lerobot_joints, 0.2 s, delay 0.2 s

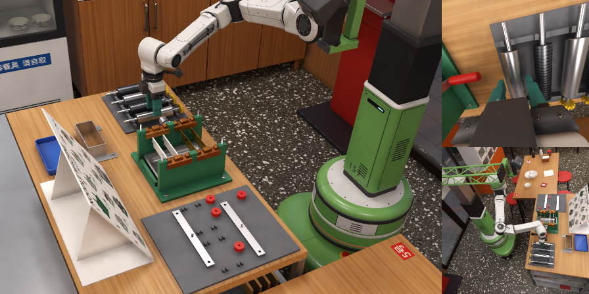R joints 84 78 -107 107 73 -77 26, 730 -300 877, -1 1 -100, 1 -100 -1, 45. Torso joints 472. Base. Camera 1322 1177 1953, -40 -68 -61, -88 46 6
{"j1.pos": 84.3, "j2.pos": 78.0, "j3.pos": -107.5, "j4.pos": 107.2, "j5.pos": 73.5, "j6.pos": -77.4, "j7.pos": 25.9, "grip.pos": 48, "t1.pos": 471.9, "forward.pos": 0.0, "left.pos": 0.0, "turn_left.pos": 0.0}

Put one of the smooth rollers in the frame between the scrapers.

{"j1.pos": 84.0, "j2.pos": 76.0, "j3.pos": -109.0, "j4.pos": 105.5, "j5.pos": 71.3, "j6.pos": -76.1, "j7.pos": 25.5, "grip.pos": 48, "t1.pos": 471.9, "forward.pos": 0.0, "left.pos": 0.0, "turn_left.pos": 0.0}
